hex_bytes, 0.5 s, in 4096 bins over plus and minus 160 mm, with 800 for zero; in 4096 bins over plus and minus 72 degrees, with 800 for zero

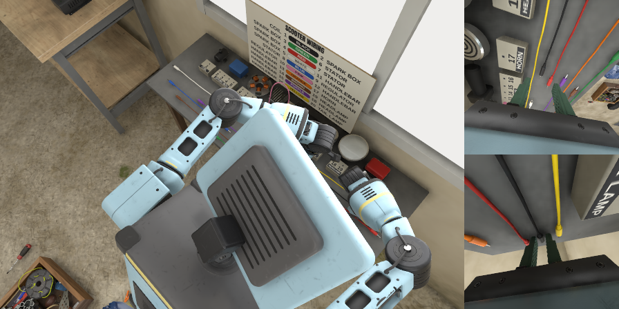R 377 1174 257, 46 76 -45, 70 0 72, 18. L 140 1117 491, -21 96 19, -66 0 -75, 44. Base. Camera 1189, -9 91 41, 100 10 0

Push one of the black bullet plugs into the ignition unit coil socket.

80C7FE80F800800800FEF8038018098008008009A6800800800
